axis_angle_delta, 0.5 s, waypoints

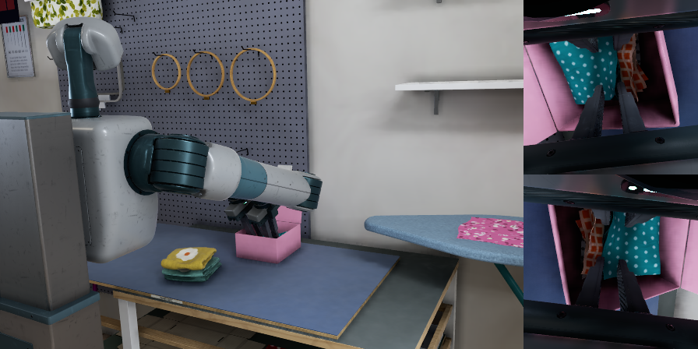R 794 -40 71, 42 3 -91, 90 -18 41, 22. L 808 33 71, 38 -18 -91, -90 13 -41, 22. Base. Camera -724 -905 657, 84 50 -20, 50 -86 -4

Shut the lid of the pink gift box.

right position: -0.8 0.0 0.0; rotation: 0.17 0.98 0.14 6.1
left position: -0.7 0.1 0.1; rotation: 0.15 0.99 0.01 6.1
base: 0.0 0.0 0.0
